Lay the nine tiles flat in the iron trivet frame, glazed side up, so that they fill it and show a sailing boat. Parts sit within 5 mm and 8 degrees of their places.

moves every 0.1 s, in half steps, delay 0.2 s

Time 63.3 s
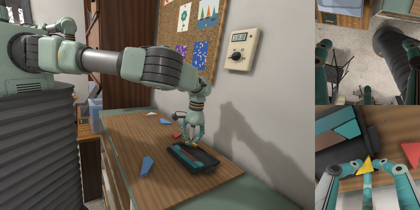C517 R545583394500600500529500596023t500480647i517509647m483510647e505505339 L366520493500600500591500459142t500582647i571459647m429459647e297478496

Ri503502500m497502500
hold
R497494499i502501500m498501500
R497486499
R497474497i500500501m500500501
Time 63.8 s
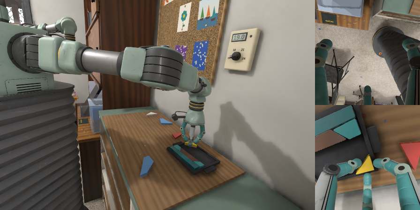C517 R545583394500600500529500596030t500477647i520511646m480512646e505505339 L366520493500600500591500459142t500582647i571459647m429459647e297478496

R487462488501496502500t500500499i499500500m501499500
R472456479501492502500
R450458459500484500500
R429464444502476499500e467498421 Le503500501
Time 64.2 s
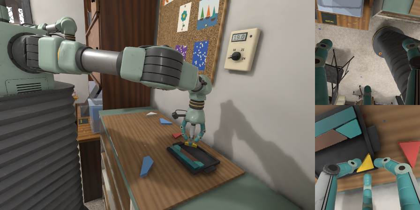C517 R545581394500600500528500596031t500477647i521512647m479512647e504505338 L366520493500600500591500459142t500582647i571459647m429459647e297478496

R406474425500468500500e454502400
R391482414500464500500
R382490407500460500500
R379494404500458500500
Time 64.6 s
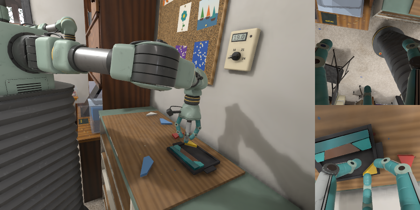C517 R537575386500600500518499598030t500477647i520512646m480511646e500504327 L366520493500600500591500459142t500582647i571459647m429459647e297478496

R378496402501458502500e419492392
R379496404501458502500e413492399
R385498410501462502500e411492408
R397498418500466500500e413488420
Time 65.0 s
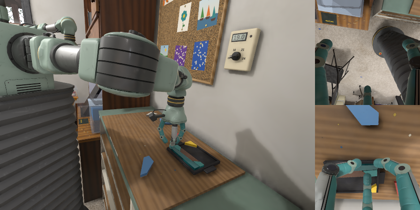C517 R519574372501600501497499600030t500477647i520512646m480511646e488504309 L366520492500600500591500459142t500582647i571459647m429459647e297478496

R416500434500472500500e431490443
R435500450498478501500
R461500470
R479500485
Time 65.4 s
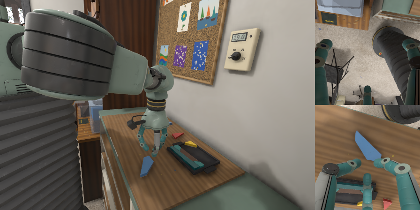C517 R502574359500600501477499597030t500477647i520511646m480511646e474502295 L366520492500600500591500459142t500582647i571459647m429459647e297478496

hold
hold
hold
hold
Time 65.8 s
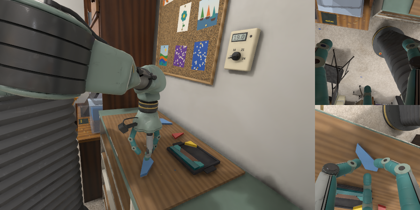C517 R498575355500600500472500596030t500477647i520511646m480511646e470501292 L366520493500600500591500459142t500582647i571459647m429459647e298478496

Rt500494500i497498500m496503500
R497496499t500493500m495503501
Rt500493500m495503501
Rt500492501m494503501
Rt500492500m495503500
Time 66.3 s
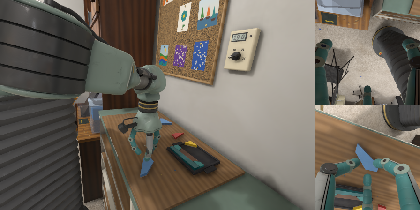C517 R498575355500600500472500596033t500473647i518510646m477513647e470501292 L366520492500600500591500459142t500582647i571459647m429459647e298478496

Rt500492500m495503500
Rt500492500m495503500
Rt500492500m495503500
Rt500491500m494503500
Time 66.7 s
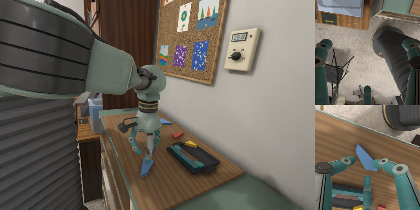C517 R498575355500600500472500596044t500462647i517510646m471517647e470501292 L366520493500600500591500459142t500582647i571459647m429459647e298478496

Rt500492499m494503500
Rt500495500m494503500
Rm495504500
Rm495504500
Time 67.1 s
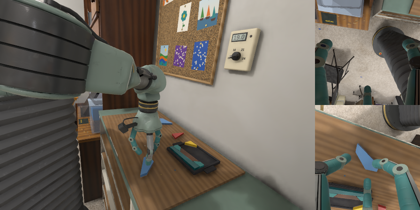C517 R498575355500600500472500596054t500453647i517510646m465520647e470501292 L366520493500600500591500459142t500582647i571459647m429459647e298478496

Rm495503500
R497500499m494503499
R497518499
R496536500
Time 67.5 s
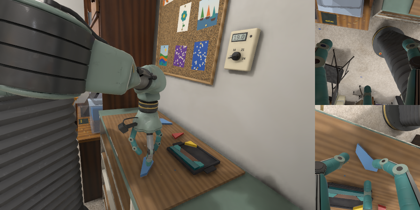C517 R498575355500600500472500596061t500451647i517510646m460524647e470501292 L366520493500600500591500459142t500582647i571459647m429459647e298478496

R496550501m498501500
R496554500
R496548500
R497538499
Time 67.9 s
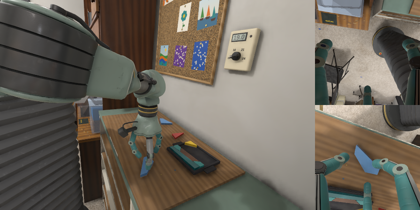C517 R498579355500600500472500596064t500451647i517510646m455526647e471503293 L366520493500600500591500459142t500582647i571459647m429459647e298478496

hold
R497510499
hold
hold
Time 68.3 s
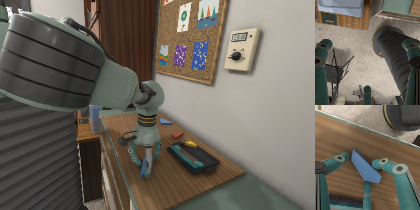C517 R497586356500600500472500596064t500451647i517510646m455526647e472505294 L366520492500600500591500459142t500582647i571459647m429459647e298478496

hold
Rt500506500i496498501m505497500
hold
Ri496498500
Rm502499500
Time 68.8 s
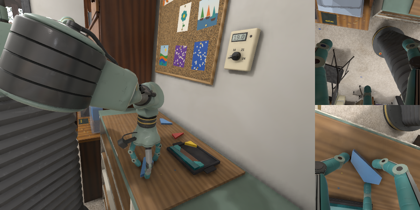C517 R497587355500600500472500596060t500454647i516509647m457525647e472505294 L366520493500600500591500459142t500582647i571459647m429459647e298478496

Rt500502499i498499499m502499499
Rt500503499i497498499m503498499
Rt500503499i496498499m504498499
Rt500503499i495497498
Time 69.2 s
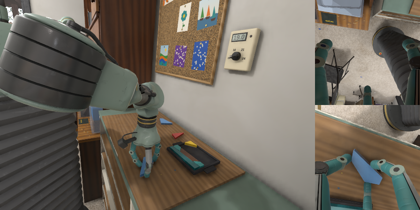C517 R497587355500600500472500596055t500456647i513508647m459524647e472505294 L366520493500600500591500459142t500582647i571459647m429459647e298478496

Rt500503500i494496498m504497500
Ri494496497m505497500
hold
hold
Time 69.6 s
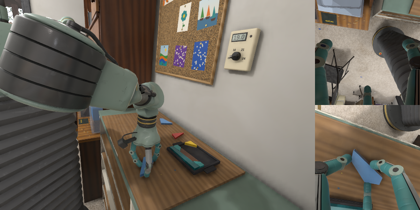C517 R497587355500600500472500596054t500457646i512507647m459523646e472505294 L366520493500600500591500459142t500582647i571459647m429459647e298478496

R497480499
R500464500
R506448504502492499500
R517440511502482499500
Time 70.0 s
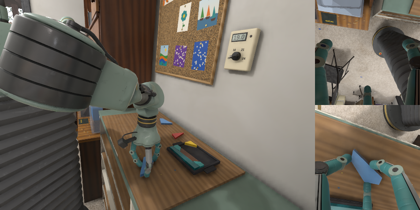C517 R497586355500600500472500596054t500456647i512506647m459523647e472505294 L366520492500600500591500459142t500582647i571459647m429459647e298478496

R535442523502464499500e526480522
R554450535500446500500e544478535
R572464547500428500500e562484553
R585476553499416498500e567486562
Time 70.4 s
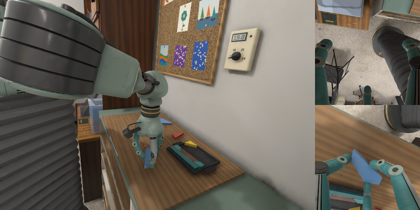C517 R501578357500600501462499592054t500456647i512506647m459523647e473501294 L366520492500600500591500459142t500582647i571459647m429459647e298478496

R592486559499408498500
R594492560499406498500
R595494562500404500500
R594494560502404499500
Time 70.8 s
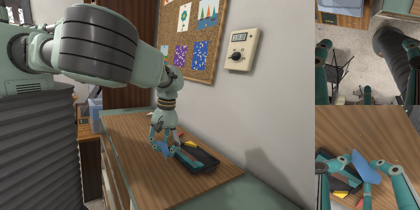C517 R516574367500600500422500563053t500456647i512506647m459523647e485499305 L366520493500600500591500459142t500582647i571459647m429459647e298478496

R594496560501404497500
R594498560501404497500
R588504556501410497500
R578510551501420497500
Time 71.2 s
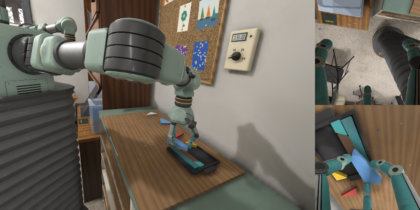C517 R529574375499600501403499523053t500456647i512506647m459523647e492499314 L366520493500600500591500459142t500582647i571459647m429459647e297478496

R563514540501436497500
R546514529499450498500
R528510517499468498500
hold
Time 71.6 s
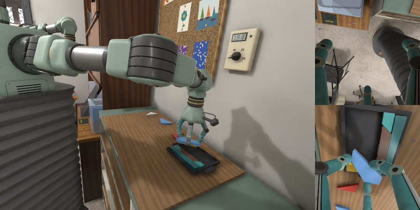C517 R542576383499600501402500479053t500456647i512506647m459523647e500502328 L366520493500600500591500459142t500582647i571459647m429459647e297478496

hold
hold
hold
R496504501
